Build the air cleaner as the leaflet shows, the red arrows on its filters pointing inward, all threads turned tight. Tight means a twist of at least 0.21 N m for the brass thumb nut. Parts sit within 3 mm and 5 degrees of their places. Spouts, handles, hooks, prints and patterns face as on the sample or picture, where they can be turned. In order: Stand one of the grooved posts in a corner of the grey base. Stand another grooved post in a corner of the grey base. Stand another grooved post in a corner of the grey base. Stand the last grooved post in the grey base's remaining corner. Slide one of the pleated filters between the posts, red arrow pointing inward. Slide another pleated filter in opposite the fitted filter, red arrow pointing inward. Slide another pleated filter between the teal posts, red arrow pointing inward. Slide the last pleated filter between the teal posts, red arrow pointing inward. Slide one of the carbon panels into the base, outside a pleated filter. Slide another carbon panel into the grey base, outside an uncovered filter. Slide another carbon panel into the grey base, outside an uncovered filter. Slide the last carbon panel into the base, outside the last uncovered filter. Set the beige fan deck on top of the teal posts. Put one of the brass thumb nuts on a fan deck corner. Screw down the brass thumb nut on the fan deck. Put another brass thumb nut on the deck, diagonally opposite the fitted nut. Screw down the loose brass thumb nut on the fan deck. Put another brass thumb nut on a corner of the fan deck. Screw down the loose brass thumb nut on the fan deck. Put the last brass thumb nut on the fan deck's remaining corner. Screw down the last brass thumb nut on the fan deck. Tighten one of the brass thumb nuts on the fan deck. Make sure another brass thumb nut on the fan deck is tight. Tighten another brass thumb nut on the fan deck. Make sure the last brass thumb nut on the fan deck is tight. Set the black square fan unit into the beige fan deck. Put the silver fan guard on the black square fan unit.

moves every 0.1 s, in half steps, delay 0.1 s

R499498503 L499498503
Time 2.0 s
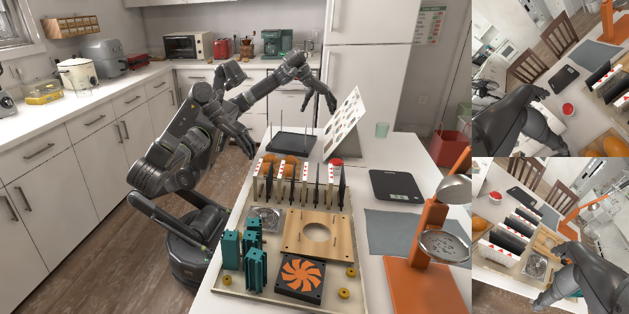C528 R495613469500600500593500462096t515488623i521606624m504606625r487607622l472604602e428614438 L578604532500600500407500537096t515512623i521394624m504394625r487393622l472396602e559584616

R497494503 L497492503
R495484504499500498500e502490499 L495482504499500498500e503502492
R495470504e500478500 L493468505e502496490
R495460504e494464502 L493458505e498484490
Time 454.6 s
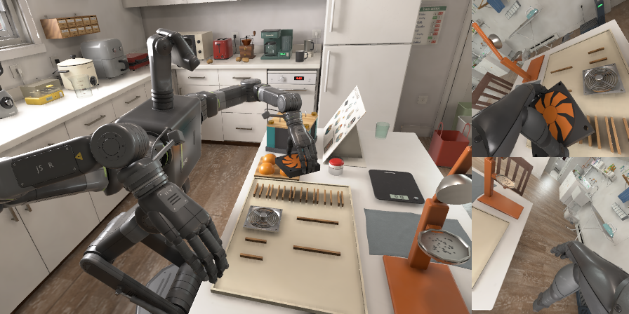C528 R477597343500600500585500447096t515488623i521606624m504606625r487607622l472604602e380568354 L551634492499600499464500593096t515518620i521387620m504388624r488388619l472397603e508591584

L516476613500476500500
L518474613500474500500
L518480613502474501500
L518476613502474501500
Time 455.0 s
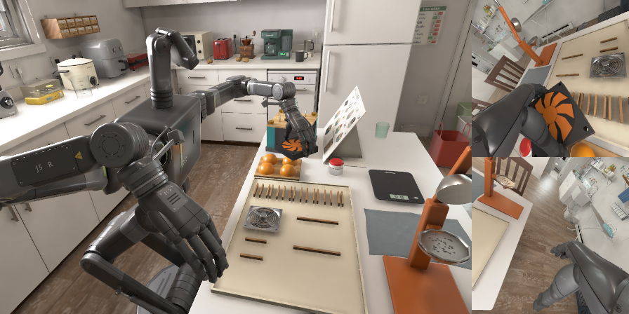C528 R477597343500600500585500447096t515488623i521606624m504606625r487607622l472604602e380567353 L554629515499600499448500585096t514519620i521387620m504388624r488388619l472397603e493590595

L517476612502476501500t497486503r500508502
L517476612500476500500
L518476613500474500500
L518476613502474501500
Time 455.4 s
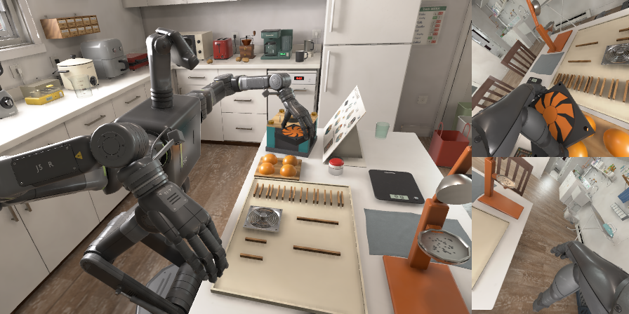C528 R477597343500600500585500447096t515488623i521606624m504606625r487607622l472604602e380567353 L557625536499600499435500576096t515519620i521387620m504388624r488389619l472397603e480589600

L518476613502474501500
L518476613503474500500e464502510
L517476612501474498500e471504508
L518476610500474500500e479504507
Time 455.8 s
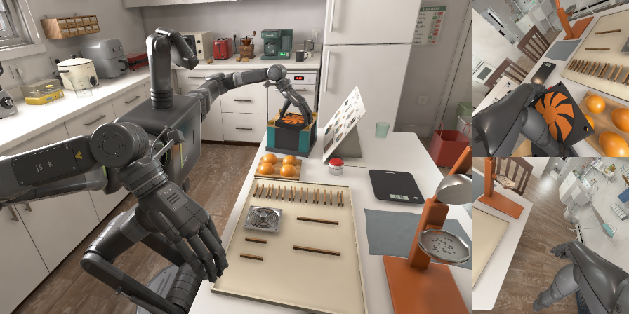C528 R477597343500600500585500447096t515488623i521606624m504606625r487607622l472604602e380568354 L560620562499600499421500561096t515519620i521387620m504388624r488389619l472397603e472590602

L518476610500474500500e488500503
L518478613502478501500e497500500
L518482613502482501500
L519490606502486501500t498487503i499514505
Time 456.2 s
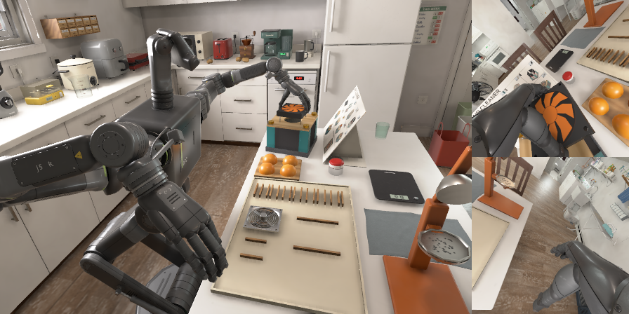C528 R477597344500600500585500447096t515488623i521606624m504606625r487607622l472604602e380568354 L564616585499600499412500548096t515519620i521387620m504388624r488389619l472397603e471590602

L516502596503490500500
L512518573503494500500
L507528536
L504526511
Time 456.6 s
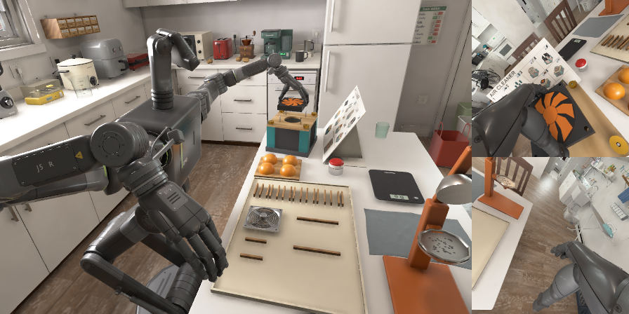C528 R477597344500600500585500447096t515488623i521606624m504606625r487607622l472604602e380568354 L566618600499600499410500543096t515519620i521387620m504389624r488389619l472397603e473590602

L503514500
hold
hold
hold
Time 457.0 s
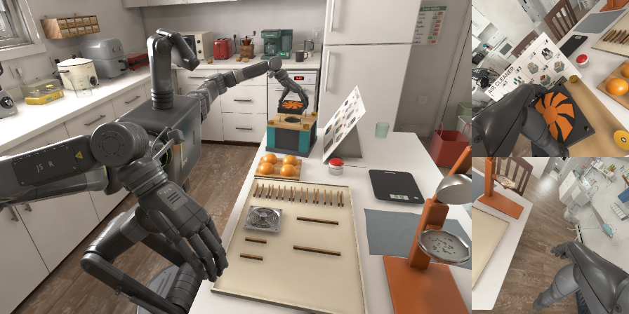C528 R477597344500600500585500447096t515488623i521606624m504606625r487607622l472604602e380568354 L566621601499600500410499543096t515519620i521387620m504389624r488389619l472397603e472590602

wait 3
L503496492
hold
Lt496486503r501508503
hold
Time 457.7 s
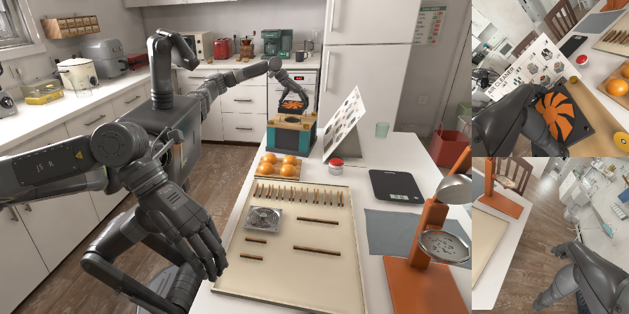C528 R477597344500600500585500447096t515488623i521606624m504606625r487607622l472604602e380568354 L566621600499600500410499543096t515519620i521387620m504389624r488389620l472397603e473590602

hold
L505508496496500502500r501510503
L509518495492502504500
hold
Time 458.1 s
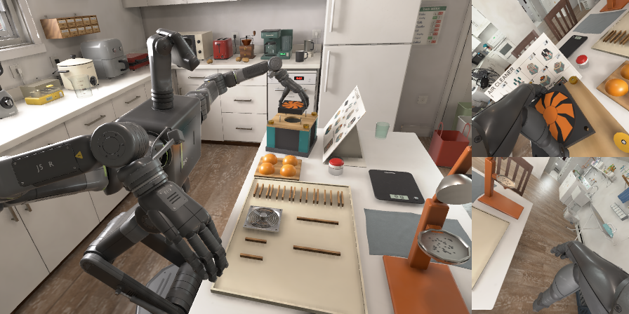C528 R477597344500600500585500447096t515488623i521606624m504606625r487607622l472604602e380568354 L567623600498600497410499544096t515519620i521387621m504389624r488389620l472397603e474590601

L505504496
hold
L500498497
hold
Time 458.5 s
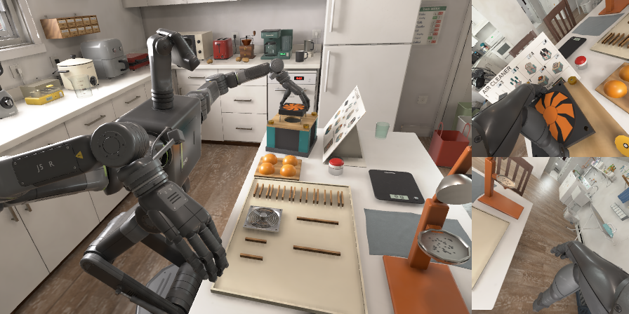C528 R477597344500600500585500447096t515488623i521606624m504606625r487607622l472604602e380568354 L567624599498600496410500544096t515519620i521387621m504389624r488389620l472397603e474590601

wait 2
L501498498
L500500500502500501500
L500504500
L500508500502502501500
L501508498
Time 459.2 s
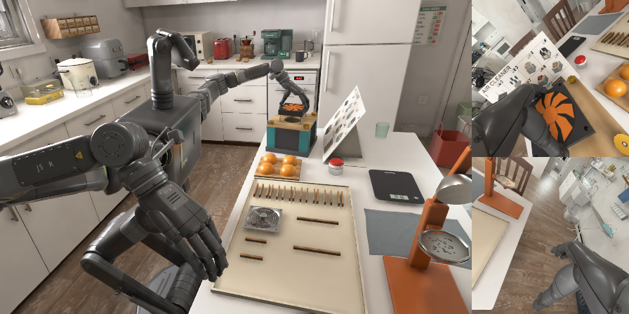C528 R477597344500600500585500447096t515488623i521606624m504606625r487607622l472604602e380568354 L567625600497600497410499544096t515519620i521387621m504389624r488389620l472397603e474590601

L501508498
L502508497
L501510498
L501510498
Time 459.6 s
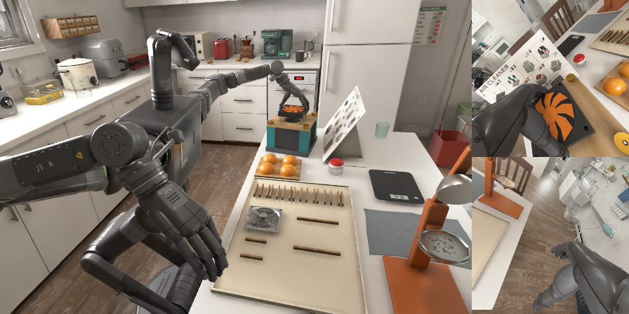C528 R477597344500600500585500447096t515488623i521606624m504606625r487607622l472604602e380568354 L567628600497600497411498545096t515519620i521387621m504389624r488389620l472397603e474590601

L501510498
L500508497i499515504r501511503
L500510497
L501510498
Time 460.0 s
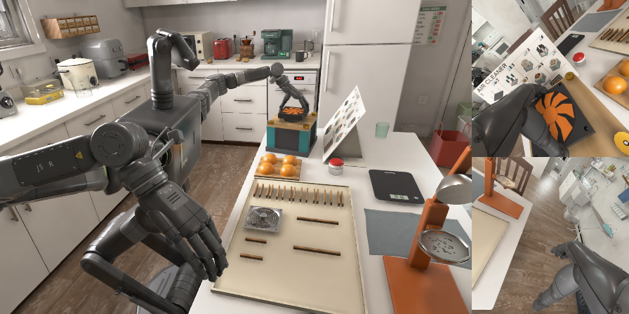C528 R477597344500600500585500447096t515488623i521606624m504606625r487607622l472604602e380568354 L567630600497600497411499545096t515519620i521388620m504389624r488389620l472397603e473590602

L501510498
L501510498
L502510497
L502510497
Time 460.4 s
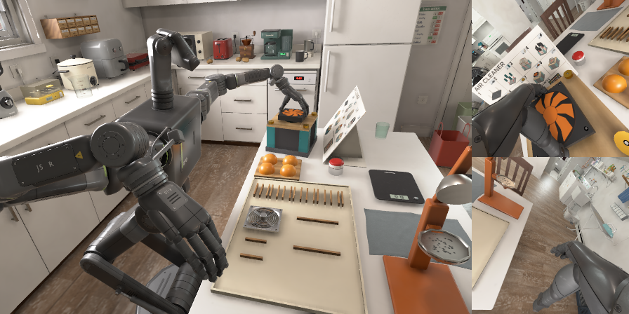C528 R477597344500600500585500447096t515488623i521606624m504606625r487607622l472604602e380568354 L567633600497600497411498545096t515519619i521388620m504389624r488390620l472397603e473590602

L502508497
L501508498
L501506498
hold
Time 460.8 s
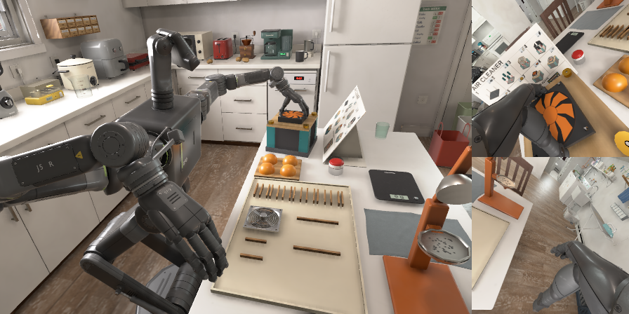C528 R477597344500600500585500447096t515488623i521606624m504606625r487607622l472604602e380568354 L567634600497600497411499545096t515520619i521388620m504389624r488390620l472397603e473590602

hold
Lt497488503i500511504m501509502r501509503
Lt499496502i500504502m500503501r500503501
Lt500501500i500499500m500499500r500499500
Lt500501499i500499499m500499499r500499499l500499499
Lt500500499i500499499m500498499r500498499l500497498
Lt500501498i500498498m500498498r500498498l500496498
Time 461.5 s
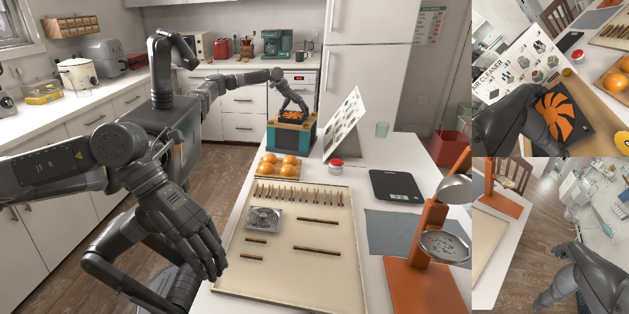C528 R477597344500600500585500447096t515488623i521606624m504606625r487607622l472604602e380568354 L567635600497600497411499545096t516522618i521386620m504387623r488388619l472396602e473590602

Lt500503498i500495496m500494496r500494496l500493496
Lt500509494i500489492m500489492r500488491l500488491
Lt499508494m500490491r500490492
Lt498505496i500495497m500494494r500493494
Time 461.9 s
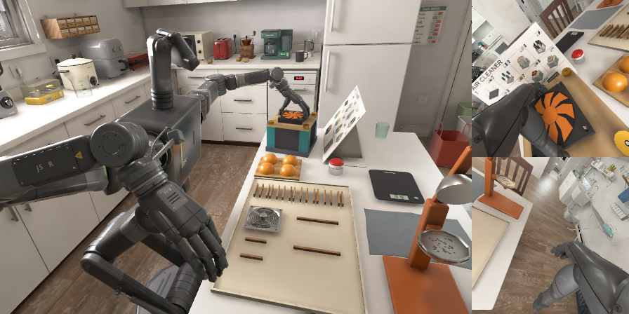C528 R477597344500600500585500447096t515488623i521606624m504606625r487607622l472604602e380568354 L567635600497600497411499545096t516529614i521378614m504379617r488379613l472387596e473590602

Lt500501498l499496496
Ll499496496
Lt501500500l499496496
hold
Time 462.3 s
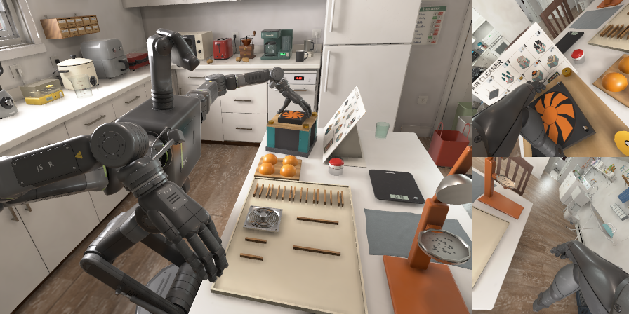C528 R477597344500600500585500447096t515488623i521606624m504606625r487607622l472604602e380568354 L567635600497600497411499545096t515531611i521375612m504375613r488374609l471381591e473590602

hold
hold
L501496498l500499499
L501486498
L501472498
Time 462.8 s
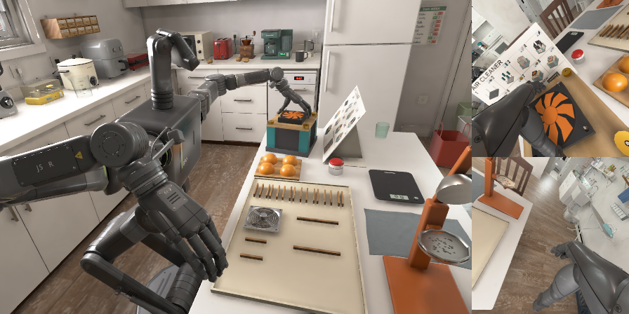C528 R477597344500600500585500447096t515488623i521606624m504606625r487607622l472604602e380568354 L567633600497600497411499545096t516531612i521375612m504375613r488374609l471379588e473590602

L501460498
L502454497
L502468497
L501486498
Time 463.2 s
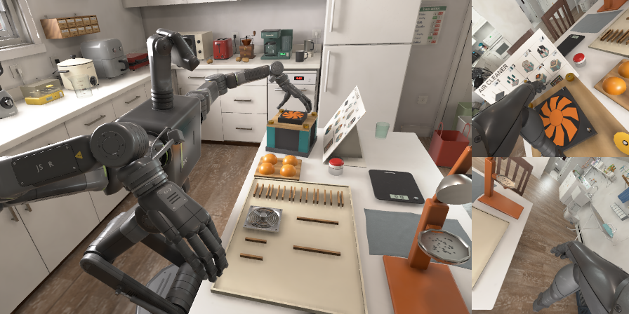C528 R477597343500600500585500447096t515488623i521606624m504606625r487607622l472604602e380568354 L567626600497600497411499545096t516531612i521375612m504375613r488374609l471379588e474590601

hold
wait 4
Lt500499501i500502502m500501501r500501501
Lt501494505i501508506m501505504r499516505l500504504
Lt502488508i502513509m502511508r500561500l503538518
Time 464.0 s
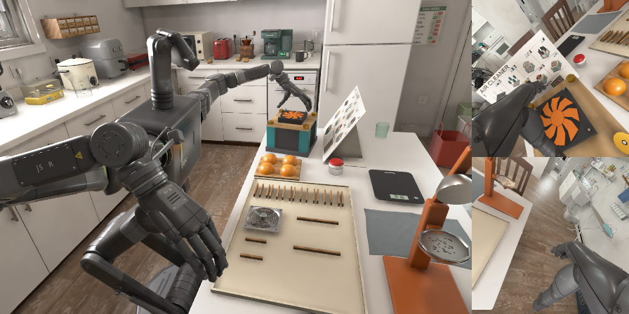C528 R477597344500600500585500447096t515488623i521606624m504606625r487607622l472604602e380568354 L567626600497600497411499545096t516528615i522380616m504378615r487386613l471382592e474590601

Lt499484509i502515509m502515510r502577475l507572504
Lt501487507i501512507m501513509r503561452l508572470
Lm501508505l505541454
Lt499497501i500503501r501505480l502511471
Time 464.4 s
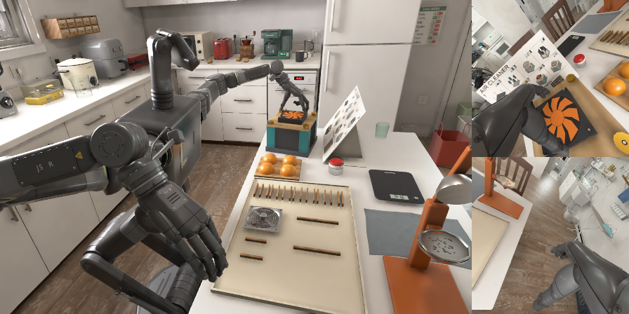C528 R477597344500600500585500447096t515488623i521606624m504606625r487607622l472604602e380568354 L567626600497600497411499545096t517513623i523394624m506392625r490459572l479461571e474590601

hold
L502496497t498498501i500502501m500503500r500500498l500499496
L499478489t499493502i501506500m500508500
L496460476500502500500t500487502i501510500m500512500
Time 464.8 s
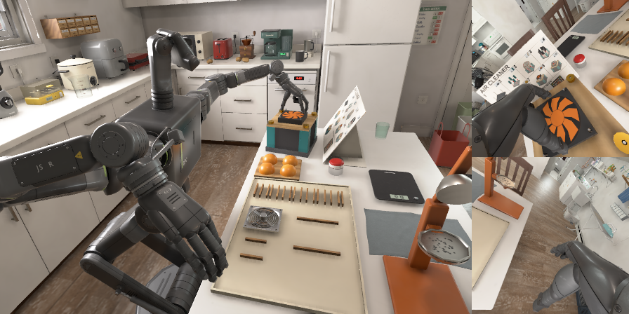C528 R477597344500600500585500447096t515488623i521606624m504606625r487607622l472604602e380568354 L567625599497600497411499545096t515511624i523400626m506397626r490460567l478461560e474590601

L485462448500506500500t500488501i500510500m500511500
L474476416500512500500t501490500i500510500m500511500
L469494397500520500500i500510500m500512500
L466506390500526500500t500496499i500509500m500512500e481504505
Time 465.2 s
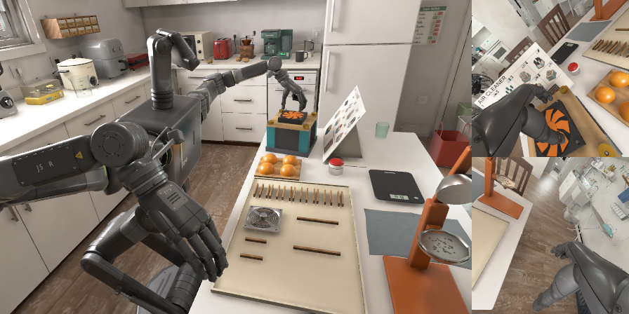C528 R477597344500600500585500447096t515488623i521606624m504606625r487607622l472604602e380568354 L562620585497600498415499552068t515496625i524414626m506412626r490460566l478461559e470589602

L466514390499530502500t500491500i500510500m500512500e486506505
L467516393497530500500t500490500i500510500m500511500e493506502
L467516393498530499500t500491500i500505500m500506500
L465520392500532500500t500491499i500503499m500503499
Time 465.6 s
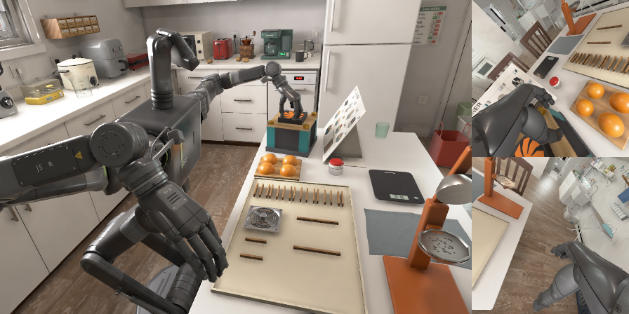C528 R477597343500600500585500447096t515488623i521606624m504606625r487607622l472604602e380568353 L555623563497600498427499569046t515487625i524425626m506426626r490460566l478461559e468590603

L465518392500532500500t500498499i500504499m500503499r500500499
L467518393497532500500i500501500m500501500
L467518393498532499500t499500500
L467518393500532500500t500491499i500503499m500503499r500500499l501500499
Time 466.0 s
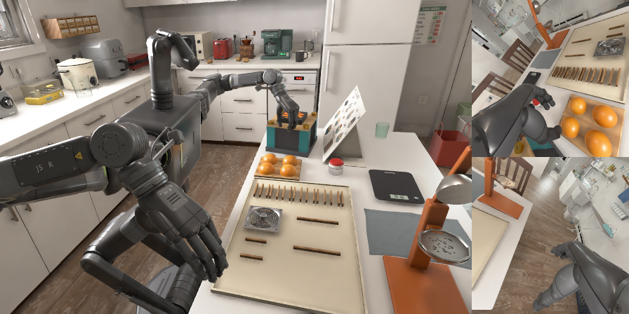C528 R477597343500600500585500447096t515488623i521606624m504606625r487607622l472604602e380568354 L546627539497600499447499585041t515483624i524427626m506427625r490460566l478461559e472590602

L465518395500530500500t500499500i500499500m500499500r500500501l501500500
L467518393498530499500t500498500i500501500m500501500r500500501
L465518395498530499500t500501501i500498501m500498501
L465518392498532499500i500499500
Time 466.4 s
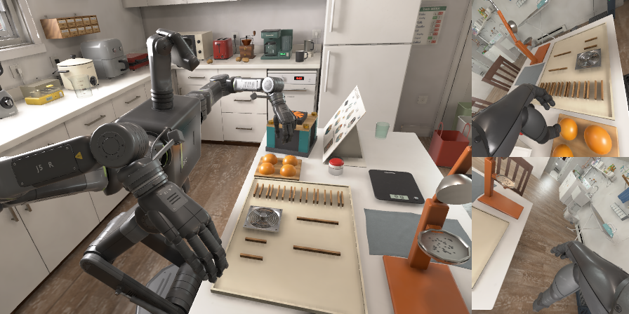C528 R477597343500600500585500447096t515488623i521606624m504606625r487607622l472604602e380568354 L539631517498600499467500594038t515480624i524427626m506427625r490460566l479461559e482591599

L467518393500532500500m500499500e577500469
L468518394500532500500e581498461
L467518393500530500500e585502452
L464520393498530499500e585506447
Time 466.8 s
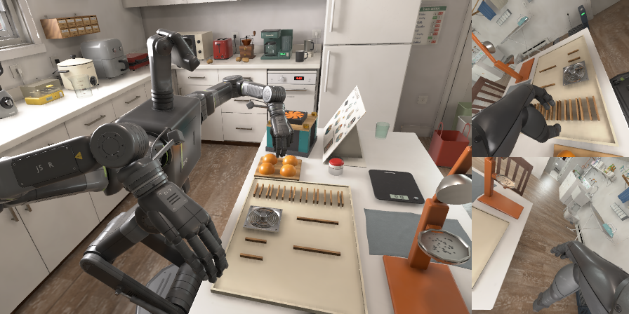C528 R477597343500600500585500447096t515488623i521606624m504606625r487607622l472604602e380567354 L533634498498600500485499599038t515480625i524427625m506427625r490460566l479461559e499591591

L464522393498532499500e589506435
L467518396498532499500
L467516396500530500500
L464520396500530500500
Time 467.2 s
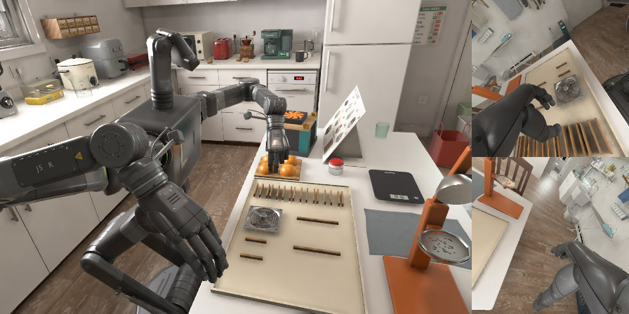C528 R477597343500600500585500447096t515488623i521606624m504606625r487607622l472604602e380568354 L524639474498600501510499599038t515480625i524427625m506427625r490460566l479461559e517593576

L465524395498526499500
L466528397498522499500e563512399
L470534408498516499500e550512407
L475540425498510499500
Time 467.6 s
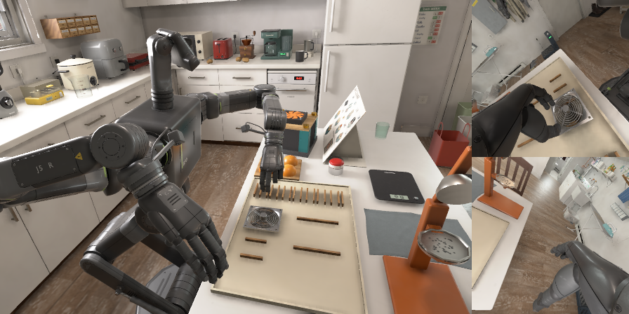C528 R477597343500600500585500447096t515488623i521606624m504606625r487607622l472604602e380568354 L518644456499600501524499597038t515480625i524427625m506427625r490460566l479461559e530595556

L484542455500504500500
L494538482500502500500
L498524499
hold
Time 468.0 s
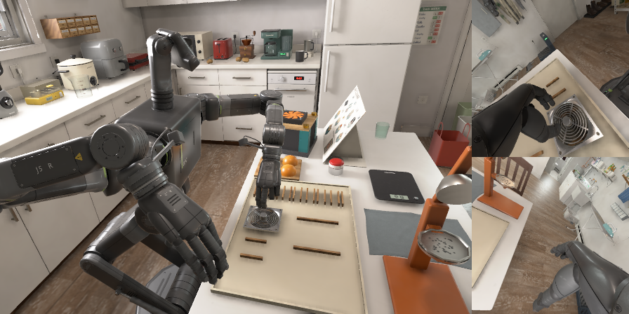C528 R477597343500600500585500447096t515488623i521606624m504606625r487607622l472604602e380568354 L516652449499600501526499597038t515480625i524427625m506427625r490460566l479461559e532600549

hold
hold
hold
hold
